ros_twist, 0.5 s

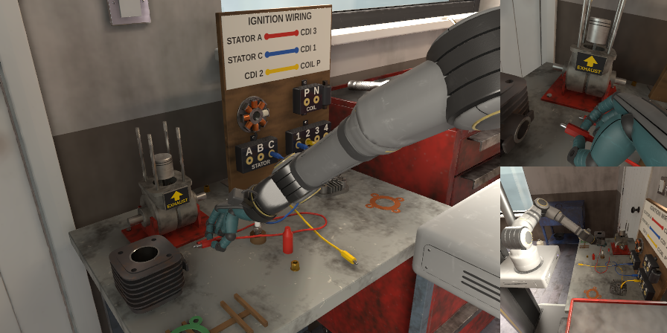R 462 346 34, 11 55 -83, 98 -19 0, 2, tips 15 28 90, 15 48 92, 6 37 56. Base. Camera -74 629 440, 75 -53 -39, -59 -81 -5

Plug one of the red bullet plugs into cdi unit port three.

twist: {linear: {x: 0.001, y: -0.002, z: 0.005}, angular: {x: 0.00, y: 0.00, z: 0.00}}
gripper: {position: 0.000}
thumb: {thumb_x: 0.000, thumb_y: 0.000, thumb_z: 0.000}
index: {index_x: 0.000, index_y: 0.000, index_z: 0.000}
middle: {middle_x: 0.000, middle_y: 0.002, middle_z: -0.006}
cmd_vel: {linear: {x: 0.000, y: 0.000}, angular: {z: 0.000}}
